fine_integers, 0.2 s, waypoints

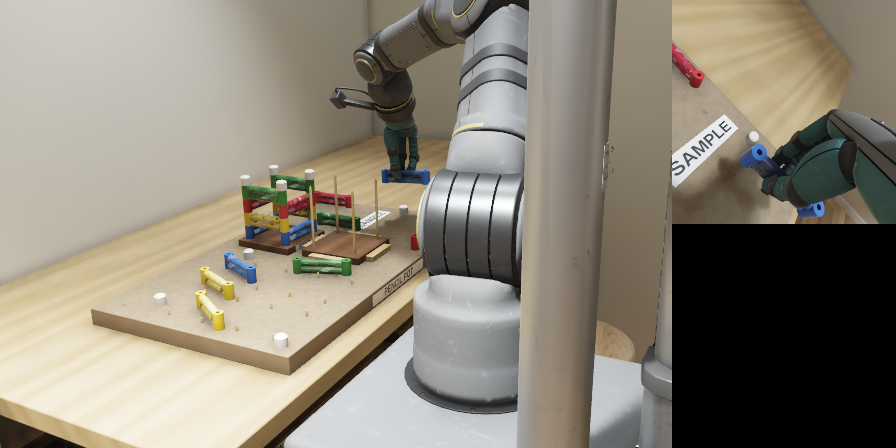R 371 -440 914, 0 11 -99, 4 -99 -11, 7, tips 12 29 105, 17 48 106, 3 49 105. Base. Camera -195 656 1230, 51 -80 -31, -85 -52 -5
37140,-43992,91443,-30339,-544,-22,669,1220,2943,10479,1742,4849,10609,315,4895,10482,0,0,0

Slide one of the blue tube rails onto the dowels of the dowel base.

36538,-38473,95007,-29544,-8154,283,0,1284,4029,10157,1704,4189,10393,352,4497,10371,-28,55,-1
